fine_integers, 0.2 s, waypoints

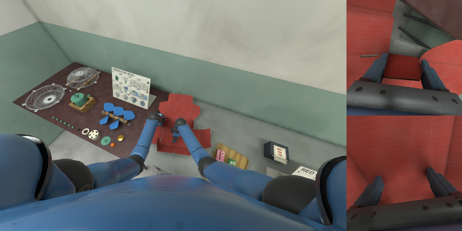R 472 18 17, 1 17 -99, -100 7 0, 94. L 582 129 54, 41 -13 -90, 91 -5 42, 69. Base. Camera 95 4 911, 54 4 -84, 7 -100 0
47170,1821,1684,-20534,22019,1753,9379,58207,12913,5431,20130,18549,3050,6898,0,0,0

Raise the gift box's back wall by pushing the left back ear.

47015,1789,507,-20532,21985,1794,9392,57459,12990,5523,19108,17404,4635,7994,48,31,1
